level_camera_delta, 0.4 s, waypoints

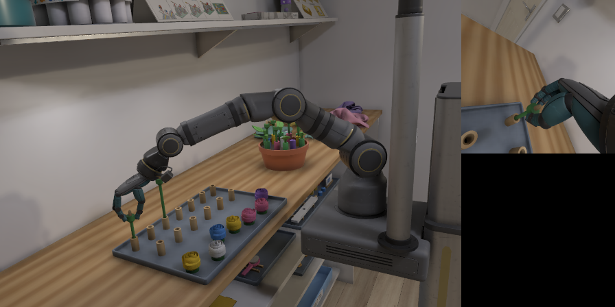R -293 419 879, -9 100 -2, -98 -10 -18, 17, tips 13 23 104, 20 52 105, 5 52 105. Base. Camera 524, -2 30 95, 100 8 0

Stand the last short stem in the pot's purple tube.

R500479500500500500484t501514496i499494499m500495498 B500500500
